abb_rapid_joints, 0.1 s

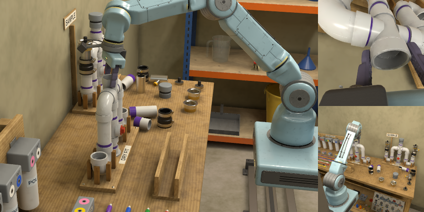R joints 1 41 31 65 -43 82 154, 674 174 278, 15 9 -98, -50 86 0, 50. Torso joints 446. Base. Camera 320 1687 903, 11 -90 -42, -99 -14 3
MoveAbsJ [0.5,40.8,30.7,65.0,-42.6,81.7,153.9], vmax, fine, tool0;
g_MoveTo 50.4;
Set_torso [446.0];
Set_base [0.0,0.0,0.0];

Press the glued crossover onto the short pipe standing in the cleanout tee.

MoveAbsJ [0.7,41.0,30.7,66.2,-42.0,80.0,154.7], vmax, fine, tool0;
g_MoveTo 34.9;
Set_base [0.0,0.1,0.0];
